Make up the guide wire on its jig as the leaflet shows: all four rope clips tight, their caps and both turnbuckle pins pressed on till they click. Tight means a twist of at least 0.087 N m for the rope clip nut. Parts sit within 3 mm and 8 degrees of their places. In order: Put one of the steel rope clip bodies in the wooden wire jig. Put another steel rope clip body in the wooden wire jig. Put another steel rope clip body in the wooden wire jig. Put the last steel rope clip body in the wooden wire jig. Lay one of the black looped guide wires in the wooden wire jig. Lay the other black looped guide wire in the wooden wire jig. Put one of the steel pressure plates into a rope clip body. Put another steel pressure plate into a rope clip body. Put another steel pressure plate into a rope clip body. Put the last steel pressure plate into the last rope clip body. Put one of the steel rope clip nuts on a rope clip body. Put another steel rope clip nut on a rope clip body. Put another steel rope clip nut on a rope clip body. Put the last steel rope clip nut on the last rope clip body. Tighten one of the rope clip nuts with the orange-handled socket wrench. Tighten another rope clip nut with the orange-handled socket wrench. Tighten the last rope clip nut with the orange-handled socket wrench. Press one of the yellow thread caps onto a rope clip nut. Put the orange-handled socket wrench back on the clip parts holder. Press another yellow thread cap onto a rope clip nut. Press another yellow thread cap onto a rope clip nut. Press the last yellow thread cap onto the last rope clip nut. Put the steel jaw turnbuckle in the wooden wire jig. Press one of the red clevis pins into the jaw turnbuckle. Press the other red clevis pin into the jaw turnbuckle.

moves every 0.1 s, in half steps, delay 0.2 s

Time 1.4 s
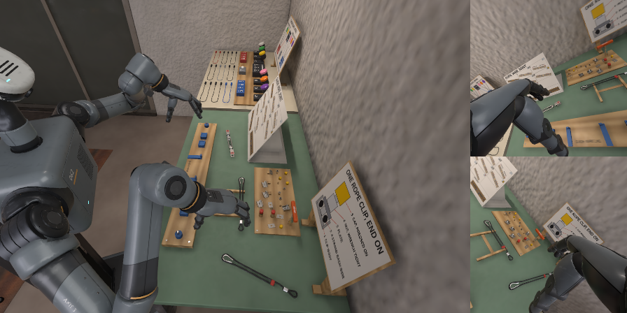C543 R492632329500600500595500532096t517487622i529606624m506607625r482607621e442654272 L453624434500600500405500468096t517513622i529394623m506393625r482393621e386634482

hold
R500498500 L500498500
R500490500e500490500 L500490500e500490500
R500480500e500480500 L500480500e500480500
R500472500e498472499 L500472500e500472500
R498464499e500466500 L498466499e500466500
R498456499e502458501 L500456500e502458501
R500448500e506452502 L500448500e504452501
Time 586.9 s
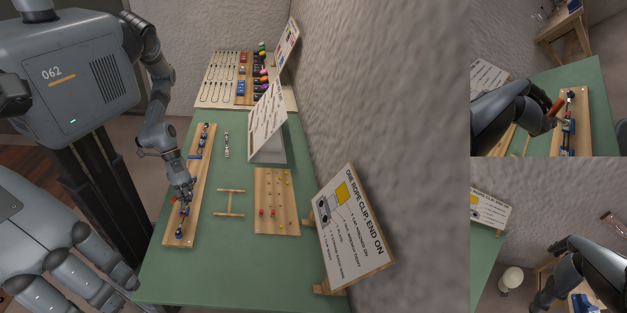C543 R458566273500600500588500452096t517487622i529606623m506607625r482607621e381589271 L453666375500600500449501586009t517467623i525439624m506445624r487460560e428605485

hold
Lr500499499
L500500500
hold
Lt501486496i499508498m500507497
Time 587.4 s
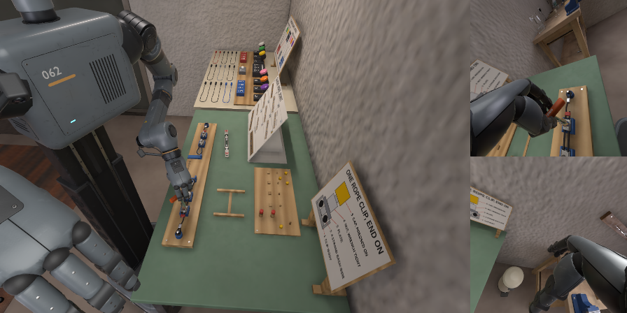C543 R458566273500600500588500452096t517487622i529606623m506607625r482607621e382589271 L453666376501600500448501585009t517467623i525439624m506445624r487458557e428606485

Lt501500500i500500501m500501500r500501500
Lt500501500i500499500m500499500
Lt500501500i500499500m500498500
Lt500501499i500498499m500498499
Lt500502499i500497499m500497499
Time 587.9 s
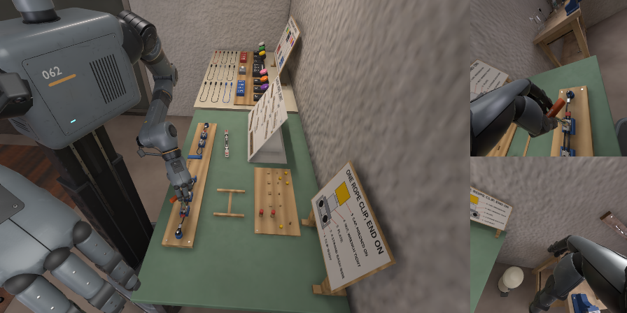C543 R458566273500600500588500452096t517487622i529606623m506607625r482607621e382589271 L453666375501600500448501585013t517470624i525438625m506444625r487459557e428606484

Lt500505500i501494500m500490500r500500504
Lt500504500m500491500r500501505
Lt500502500r500500507
Li500500499r500500505
Li500502500r500500504
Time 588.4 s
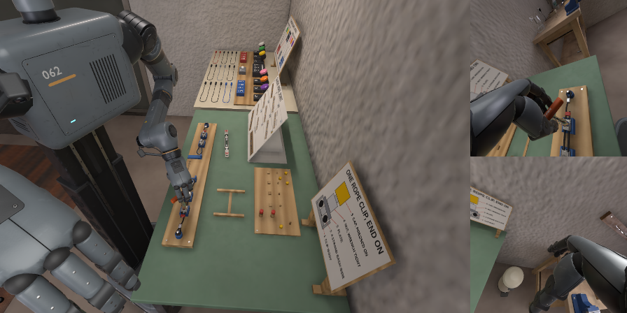C543 R458566273500600500588500452096t517487622i529606623m506607625r482607621e382589271 L453666376500600500448501585025t517474623i525431625m506434624r487460562e428606484

Lt500499500
hold
L500498500r500500501
L500496500
hold
hold
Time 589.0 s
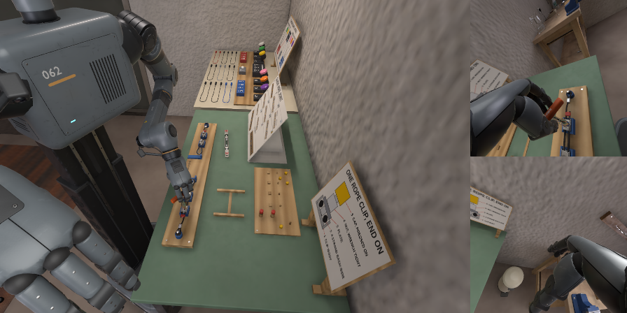C543 R458566273500600500588500452096t517487622i529606623m506607625r482607621e382589271 L453666376501600500448501585023t517473623i525433625m506433624r487460567e428606485

hold
Lt499497501i499506500m500504501
L500500500500502500500
L500500500500506500500t500496500i499506500m500505500
L500500500500512500500t500495500i500501500m500506500
L499500502500518500500t500499500m500506500
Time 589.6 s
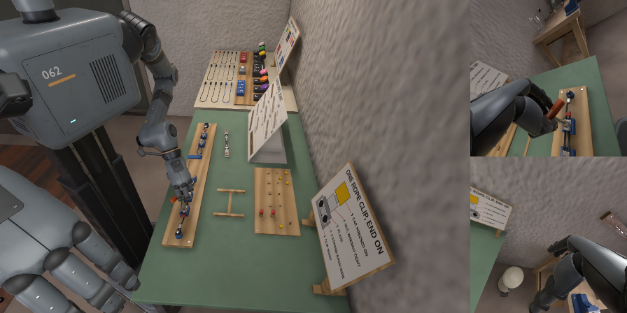C543 R458566273500600500588500452096t517487622i529606623m506607625r482607621e382589271 L453666375501600500450501586017t517471624i525437625m506437625r487460567e429605485

L499500502500524500500i500500499m500506500
L500500500499532502500m500506499
L500500500499536502500m500506499
L500502500500538500500t500491498i500506499m500502499
L500506500500540500500t501480494i499511497m500505497r500500497
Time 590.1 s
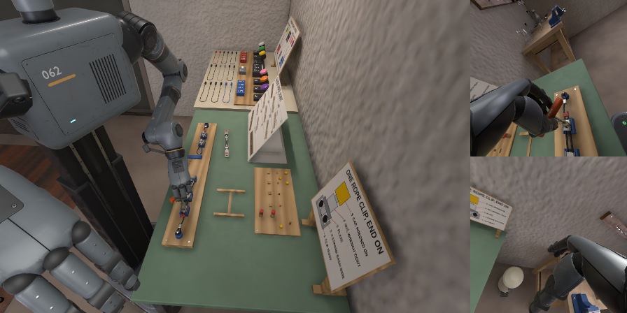C543 R458566273500600500588500452096t517487622i529606623m506607625r482607621e382589271 L453666376500600499473501596014t518471624i525435625m506446625r487460567e442601487

L499506502502540501500t502471489i499516495m500509494
L501504503502536501500t502470488i499517494m500511493r500500497
L501504503500528500500i499517494m500512493r500500497
L499502502500518500500r500500497
L499502502502514501500t503472489m500512494r500500497
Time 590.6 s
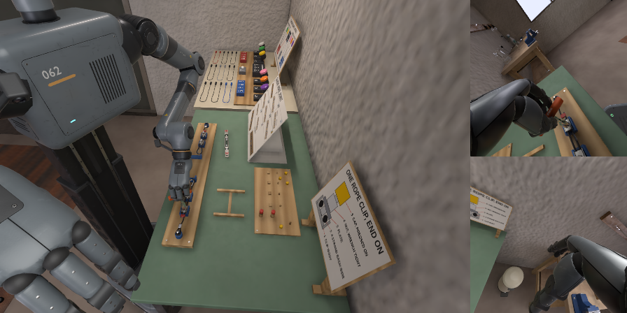C543 R458566273500600500588500452096t517487622i529606623m506607625r482607621e381589271 L453666376501600499503501600010t517467623i525437625m506446624r487460564e457595486

L499502502502514501500r500500497
L502502501500512500500
L500502500500512500500r500499497
L499502502502514501500
L499502502500514500500
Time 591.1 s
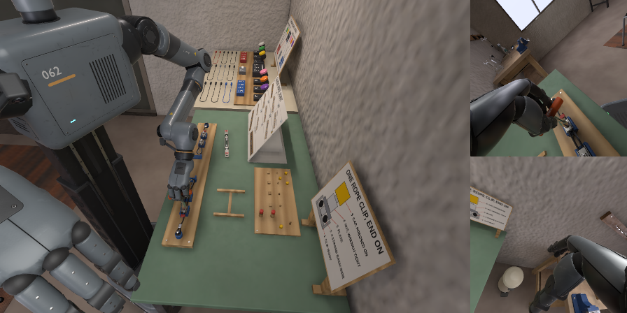C543 R458566273500600500588500452096t517487622i529606623m506607625r482607621e382589271 L453666376501600499517501599010t517467624i525436625m506446624r487459559e465591484

L500502500500514500500r500499499
L500502500500512500500
L499502502500512500500
L499502502502514501500
L500502500502514501500
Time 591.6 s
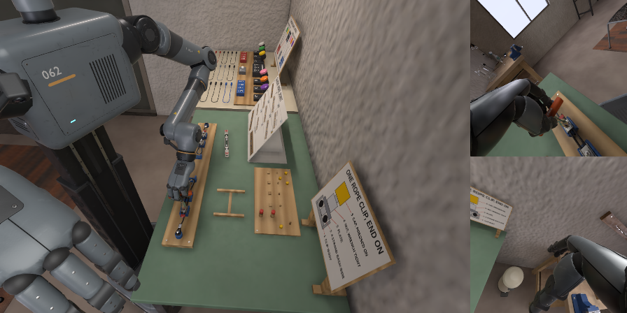C543 R458566273500600500588500452096t517487622i529606623m506607625r482607621e382589271 L452666376501600499528501596010t517467624i525436625m506446624r487458557e470589482

L502502501500514500500
L501502503500514500500
L499502502500514500500
L499502502500514500500
L500502500500512500500
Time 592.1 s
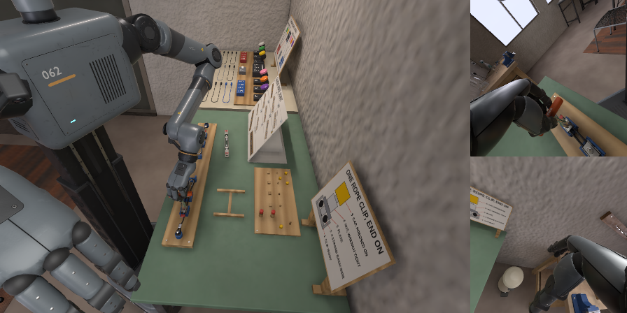C543 R458566273500600500588500452096t517487622i529606623m506607625r482607621e382589271 L452666376501600499539500592010t518467624i525436625m506446624r487458557e474586480

L500502500502512501500
L499502502502514501500
L499502502500514500500
L499502502500514500500
L499502502500514500500
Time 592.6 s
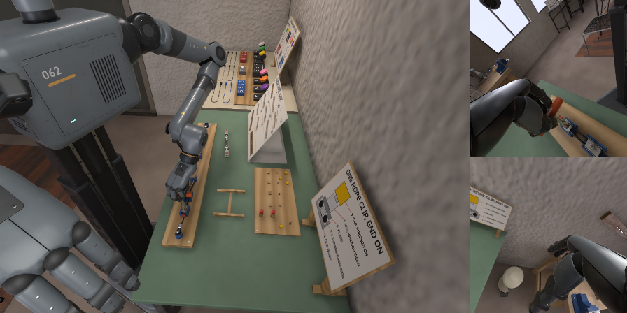C543 R458567273500600500588500452096t517487622i529606623m506607625r482607621e382589271 L452666376500600499550500586010t518467624i525436625m506446624r487458557e480583477

L499502502500514500500
L500502500500514500500
L500502500500514500500t501472489i499518494m500511494r500499500
L499502502502514501500
L499502502502514501500
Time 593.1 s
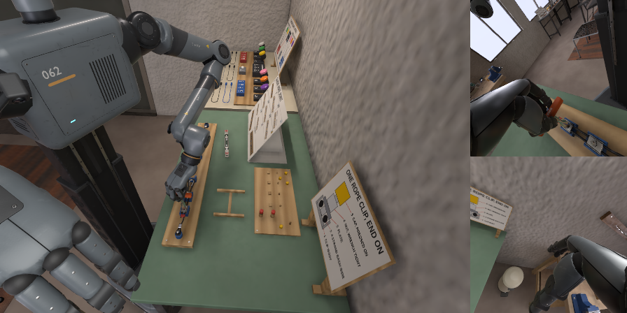C543 R458566273500600500588500452096t517487622i529606623m506607625r482607621e382589271 L452666376501600499559500581010t518467624i525436625m506446624r487458557e483581474

L499502502500514500500
L499502502500516500500
L499502502500524500500
L502502501500534500500
L502502501500540500500
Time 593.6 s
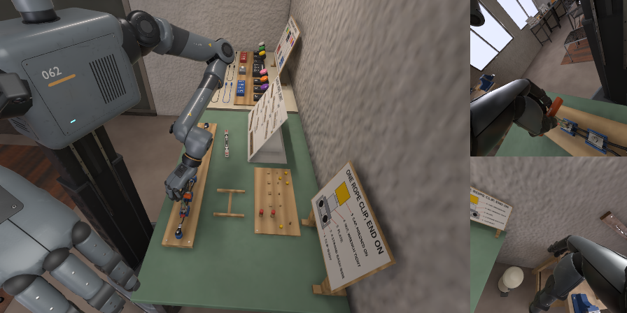C543 R458566273500600500588500452096t517487622i529606623m506607625r482607621e382589271 L452666376500600499571500570010t518467624i525436625m506446624r486457557e488579469

L499502502502538501500
L499500502502530501500
L499500502500520500500
L499502502500514500500
L499502502500514500500
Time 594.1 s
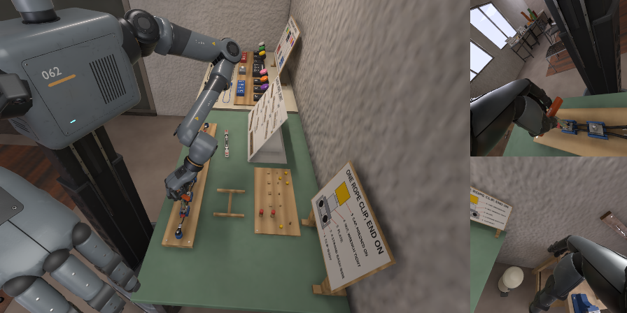C543 R458567273500600500588500452096t517487622i529606623m506607625r482607621e382589271 L452667376500600499588500548010t518467624i525436625m506446624r486457557e493576462

L499500502500514500500
L499502502500516500500
L499502502501526498500
L501500503501534498500
L501502503500538500500
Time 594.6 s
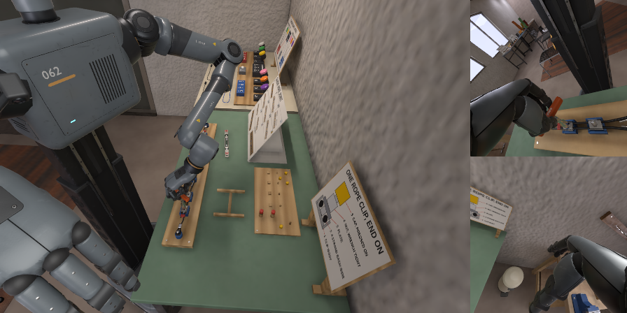C543 R458566273500600500588500452096t517487622i529606623m506607625r482607621e382589271 L452667376500600499594500534010t518467624i525436625m506446624r486457557e495576458

L501502503502538501500
L501500503502530501500
L501502503500522500500t499472488m500510495
L501502503500516500500
L501500503500514500500
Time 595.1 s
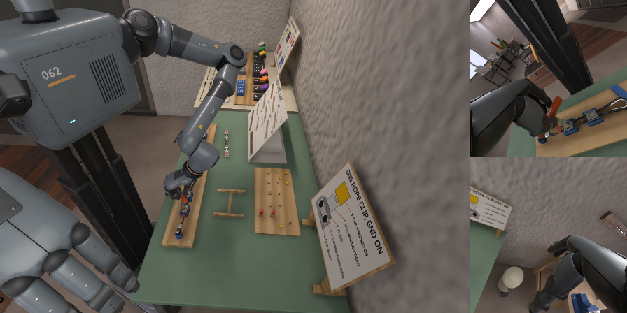C543 R458567273500600500588500452096t517487622i529606623m506607625r482607621e382589271 L453667376500600499600500507010t519467624i525435625m506446624r486457557e497577450

L501500503501514498500
L499502502501516498500
L501502503500526500500e508496474
L501500503500532500500
L501502503500524500500
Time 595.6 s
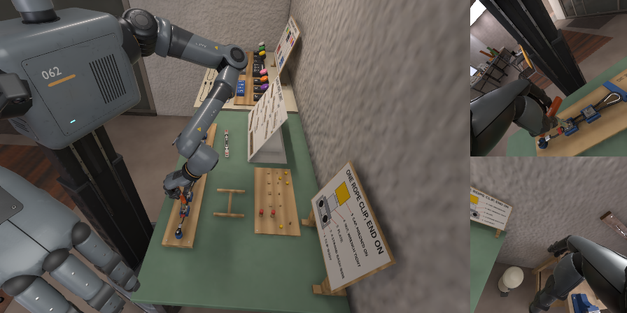C543 R458566273500600500588500452096t517487622i529606623m506607625r482607621e382589271 L453667376500600499600500492010t518467624i525435625m506446624r486457557e498577446

Lt498473489
hold
hold
L501500503500500500500
hold
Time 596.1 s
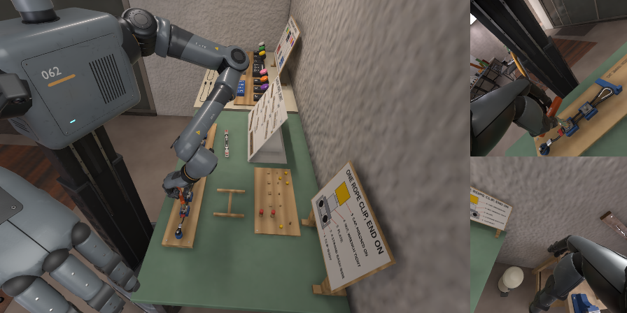C543 R458566273500600500588500452096t517487622i529606623m506607625r482607621e381589271 L453667376500600499598500483010t518467624i525435625m506446624r486457557e499577443

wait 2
L499500502t498483494i499512496m500506497
Lt500497499i500502499m500501499
Lt500501500i500499500m500499500
Lt500501500i500498500m500498500
Lt499501500i500498500m500498500
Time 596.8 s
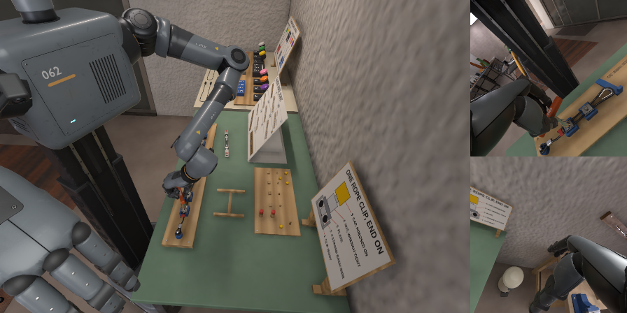C543 R458567273500600500588500452096t517487622i529606623m506607625r482607621e382589271 L453667376500600499599500483012t519469624i525435625m506446624r486457557e499577443

Lt499501500i500498500m500497500
Lt499505499i500496499m500491500r500501503
Lt499505499m500490500r500501505
Lt499503499i500499499r500501505
Lt499499500i500502500r500501505
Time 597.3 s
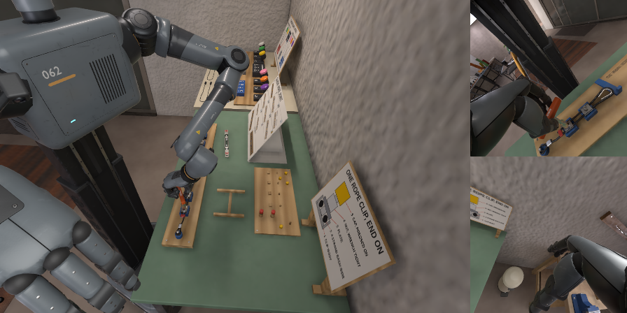C543 R458566273500600500588500452096t517487622i529606623m506607625r482607621e382589271 L453667377500600499598500483020t518472624i526431625m506441624r486457557e499577443

Li500504500r500501504
Lr500501504
Li500501500
Lt500493499i500503499m500503499r500500501
L500498500501502498500t501487497i500506498m500506498r500500497
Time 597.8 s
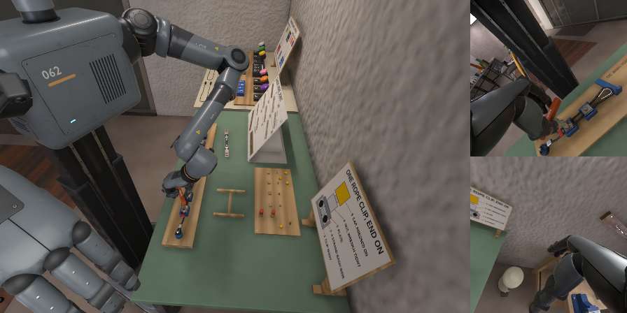C543 R458566273500600500588500452096t517487622i529606623m506607625r482607621e382589271 L453667377500600499598500483025t517474623i525432625m506434624r487459566e499577443

Lt501485496i499507498m500507498
Lt501490497m500503499r500500497
Lt500495499i500506499m500501500r500500497
Lt500498500i500504500m500498501
Lt499500500r500500497
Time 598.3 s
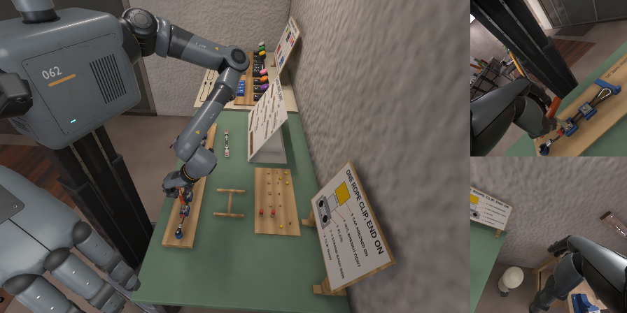C543 R458566273500600500588500452096t517487622i529606623m506607625r482607621e382589271 L453666377500600500598500482015t518468622i525432624m506440622r487459563e499577443

Lt499501500i500503499m500497501r500500497
L502500501500496500500i500501500m500499501r500500499
L502500501500488500500t500499500i500499500m500501500r500500501
L500500500500482500500t500499500i500498500m500501499r500500502
L499500502499476502500t501500500i500498500m500500499
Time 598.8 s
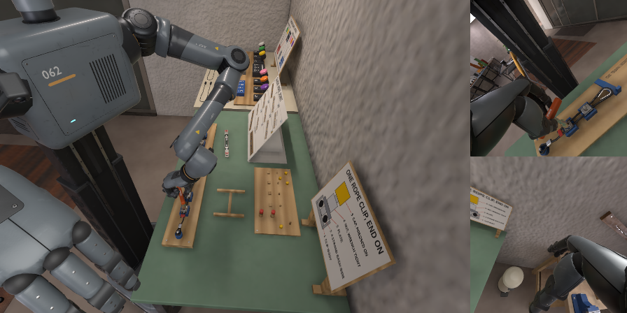C543 R458566273500600500588500452096t517487622i529606623m506607625r482607621e381589271 L453666377500600500599500484020t517471623i525433625m506437624r487459559e499577444

L499500502499472502500t500502500i500497500m500498500
L500500500500470500500i500498500m500497500
L501500498500470500500t500503500i500501500m500495501r500500502
L500502500500468500500t500503500i500501500m500495501r500500504
L500502500498468499500r500500504
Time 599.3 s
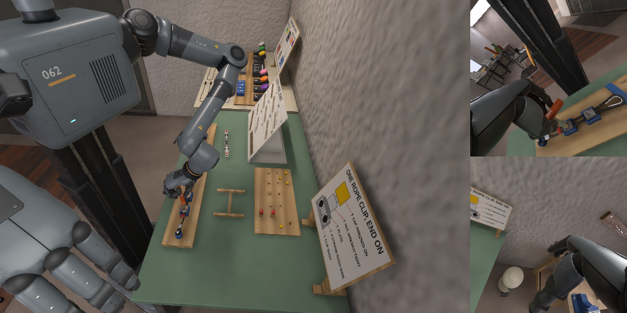C543 R458566273500600500588500452096t517487622i529606623m506607625r482607621e381589271 L453666377500600500600500509023t517472623i526430625m506436623r487459561e497576451

L500500500497470501500m500498501r500500503
L500500500499474502500r500500502
Lt500501500
L500500500500496500500
hold
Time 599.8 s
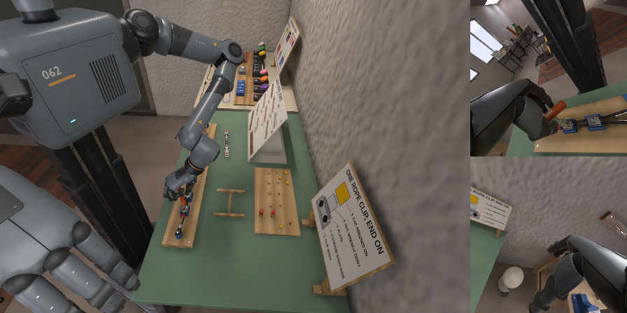C543 R458566274500600500588500452096t517487622i529606623m506607625r482607621e382589271 L453667376499600500594501535027t517475623i526431625m506431625r487459566e495576458

hold
hold
hold
L500480500i500501500
L503458499500498500500t500494499i500504499m500503499
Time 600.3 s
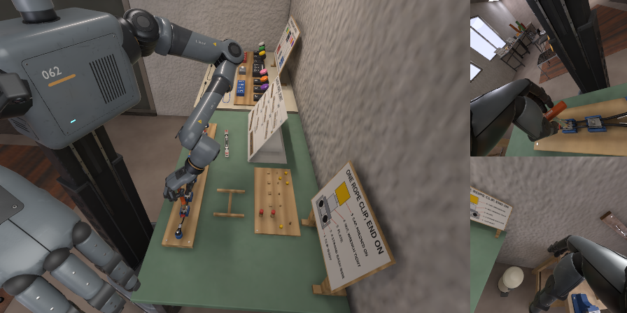C543 R458566273500600500588500452096t517487622i529606623m506607625r482607621e382589271 L453667376500600499594501535028t517475623i526431625m506431625r487459566e495576458

L521446497500492500500t500499501i500502500m500502500
L541446494500484500500t500494499i500503499m500503499e506456516
L566470492500474500500t501487497i499507499m500507498r500500497
L587498489500468500500t500501500i500499500m500499500r500500501
L593520488502464501500
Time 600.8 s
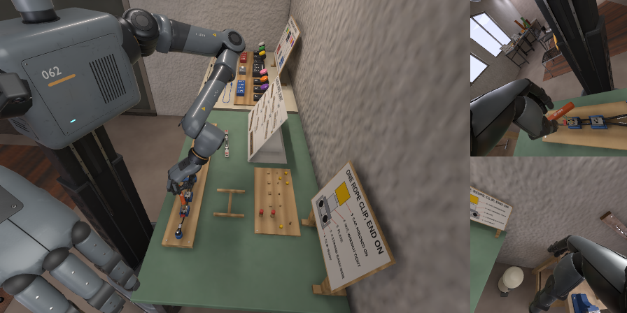C543 R458566273500600500588500452096t517487622i529606623m506607625r482607621e381589271 L459655375500600499590500543020t517471623i525434624m506434624r487459566e496569461

L595528487500464500500
L594530486500464500500
L591530487500464500500
L591530487498464499500e502510489
L593530488498462499500
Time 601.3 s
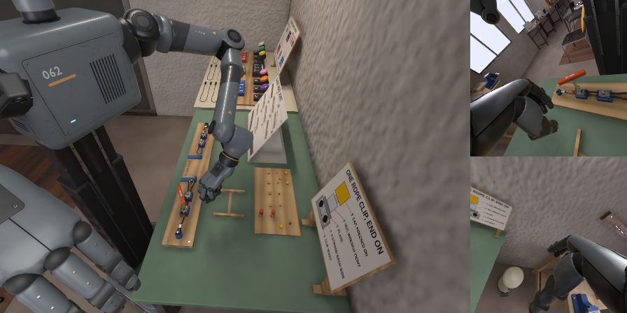C543 R458566273500600500588500452096t517487622i529606623m506607625r482607621e382589271 L484661371499600500571501570024t517473623i525433624m506433624r487459567e495569463

L594530486501462498500
L591530487501464498500
L593530488499464497500
L593530488498464499500
L591530487498464499500e506518466
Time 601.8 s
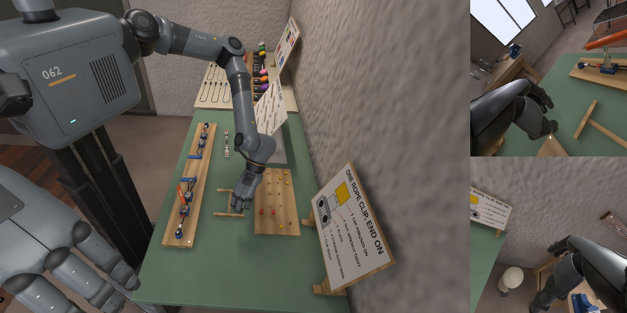C543 R458566273500600500588500452096t517487622i529606623m506607625r482607621e382589271 L509670368499600500543500590024t517473623i525433624m506433624r487459567e496573459

L591530487501464498500
L591528487501466498500
L583528488499468497500
L572528491499472497500
L557526490501478498500
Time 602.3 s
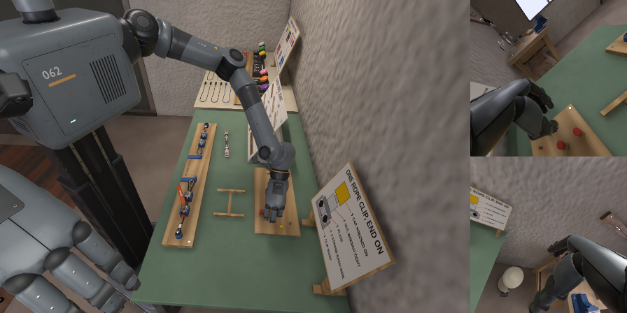C543 R458566273500600500588500452096t517487622i529606623m506607625r482607621e382589271 L536678364500600500508500600024t517473623i525433624m506433624r487459567e496581446

L542520492501484498500
L527516496499490497500
L513510499499494497500
hold
L500500500500500500500
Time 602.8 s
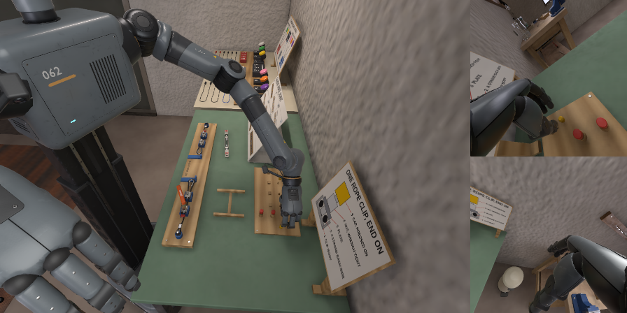C543 R458567273500600500588500452096t517487622i529606623m506607625r482607621e382589271 L546684362500600500494500600024t517473623i525433624m506433624r487459567e495586438

hold
hold
L496508499
L493516500
L490520500
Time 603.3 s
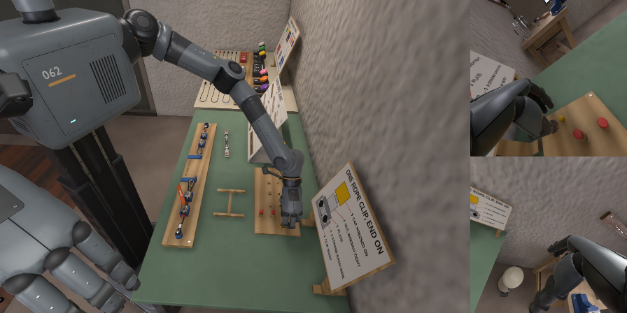C543 R458566273500600500588500452096t517487622i529606623m506607625r482607621e382589271 L546684362500600500494500600024t517473623i525433624m506433624r487459567e495586438

L491520499
L494522501
L497524501
L500522500
L500518500
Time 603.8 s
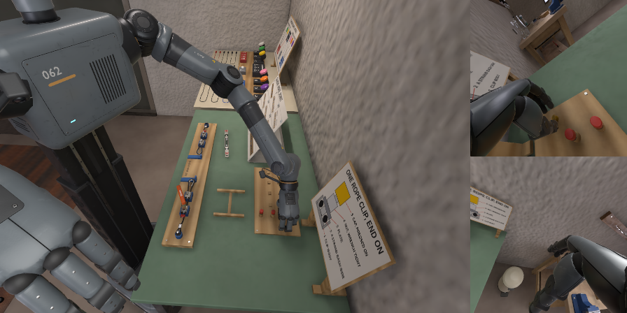C543 R458566273500600500588500452096t517487622i529606623m506607625r482607621e382589271 L544690362500600500494500600024t517473623i525433624m506433624r487459567e493590435

L500514500
L500510500
hold
hold
hold
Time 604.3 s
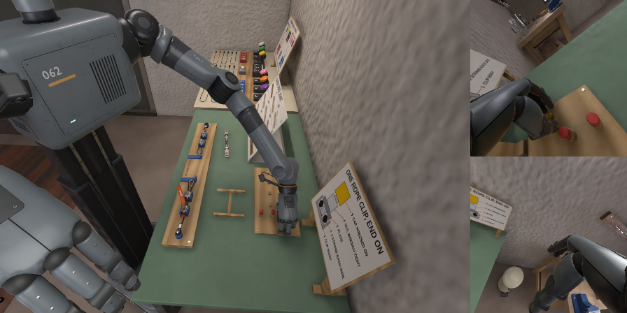C543 R458566273500600500588500452096t517487622i529606623m506607625r482607621e382589271 L544694362500600500494500600024t517473623i525433624m506433624r487459567e492593432

Lt500496500i500504500m500504500
hold
Lm500504500
Lt500497500i500504500m500504500
Lt500497500i500504500m500504500
Li500504500m500504500
Lt500497500i500504500m500504500
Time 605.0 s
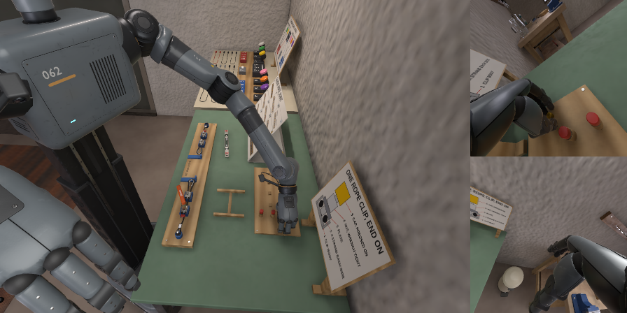C543 R458566273500600500588500452096t517487622i529606623m506607625r482607621e382589271 L544694362500600500494500600014t517468623i525438624m506438624r487459567e492593432

Lt500497500i500504500m500504500
Lt499497500i500504500m500504500
Lt499501500i500504500m500499500
Lt500499500i500501500m500501500
Lt501495499i500501499m500502499r500500499
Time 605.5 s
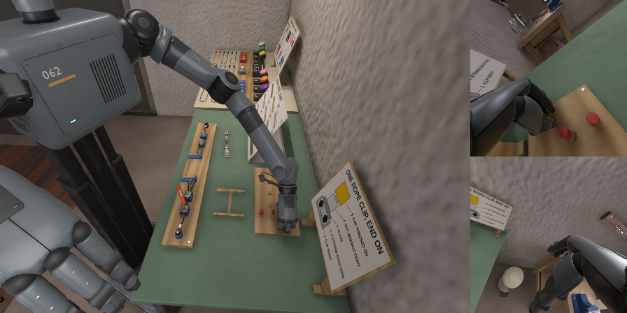C543 R458566273500600500588500452096t517487622i529606623m506607625r482607621e382589271 L544694362500600500494500600007t517466624i524443625m506443625r487459567e492593432

Lt501490497i500502499m500505498r500500497
Lt501492498m500504498
Li500504499m500504498r500500497
Lr500500497
Lr500500497
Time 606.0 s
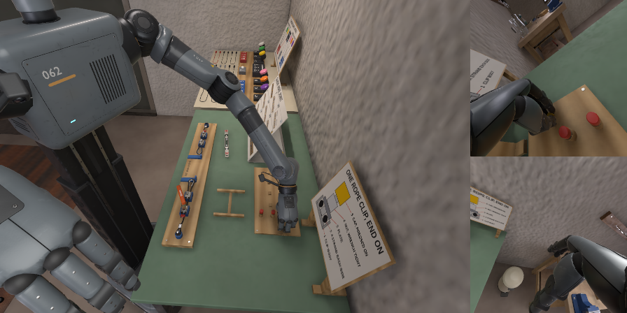C543 R458566273500600500588500452096t517487622i529606623m506607625r482607621e382589271 L544694362500600500494500600005t517464623i524443625m506443624r487459564e492593432

Lr500500497
hold
L500492500t500493498r500500497
L500480500e512480515
L499464504500498500500
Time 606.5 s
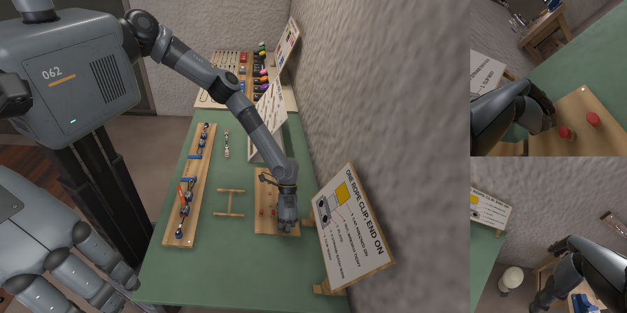C543 R458566273500600500588500452096t517487622i529606623m506607625r482607621e382589271 L544694362500600500494500600005t517465623i524444625m506443624r487459560e492592433

L491450513500496500500r500499498
L478450533500492500500
L464458557500486500500
L450472577500482500500t501491497m500505498r500499499
L442486589499480502500t501490497i500505498
